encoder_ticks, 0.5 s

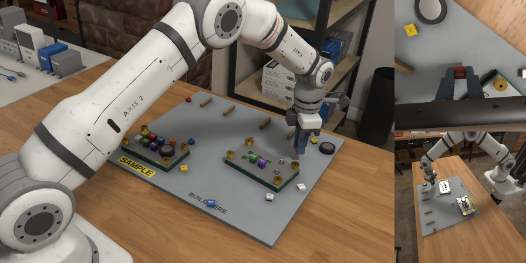R joints 13 53 74 0 53 34, 706 -151 903, 1 0 -100, -74 -67 -1, 17. Torso joints 539. Base. Camera -94 -450 1508, 64 52 -57, 63 -78 0
2198,2653,2888,2052,2645,2439,17,539,0,0,2048

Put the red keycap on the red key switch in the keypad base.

2085,2635,2894,2056,2659,2442,8,539,0,0,2048
